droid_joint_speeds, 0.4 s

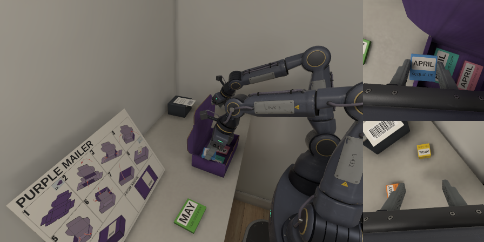R joints -4 21 -6 94 -43 42 46, 566 -318 80, 45 -22 -86, -43 -90 0, 70. L joints -85 41 -74 102 12 52 25, 449 70 105, 33 9 -94, 25 -97 0, 49. Torso joints 351. Base. Camera 261 641 628, 40 -74 -54, -88 -48 0

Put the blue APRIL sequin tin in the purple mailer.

[0.11, 0.31, -0.05, -0.36, 0.04, -0.06, 0.01, 0.36, 0.07, 0.03, 0.33, -0.12, 0.04, -0.06, -0.23, 0.58, 0.001, 0.000, 0.000, 0.000]
